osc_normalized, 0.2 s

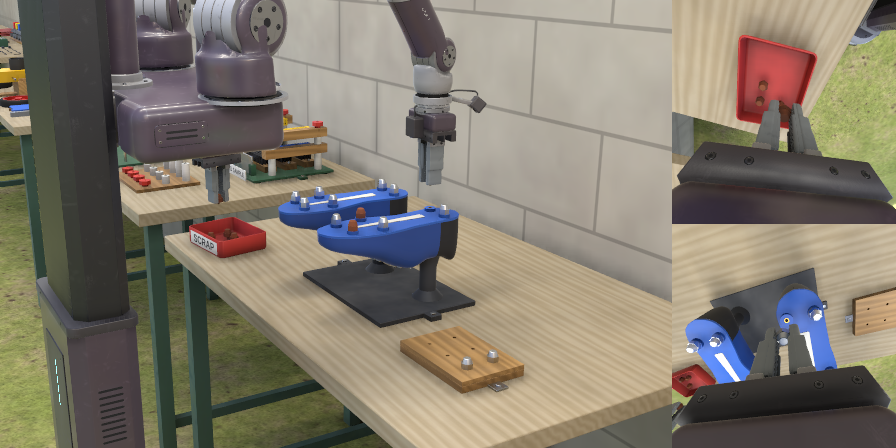R 487 -52 235, 0 0 -100, -10 -100 0, 16. L 247 409 120, 0 -1 -100, -99 -17 0, 16. Base. Camera -439 -1363 641, 46 84 -30, 87 -49 -1

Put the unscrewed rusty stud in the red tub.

[0.000, 0.000, 0.000, 0.000, 0.000, 0.000, 0.75, -0.010, 0.014, -0.105, 0.002, -0.001, -0.043, 1.00, 0.000, 0.000, 0.000]
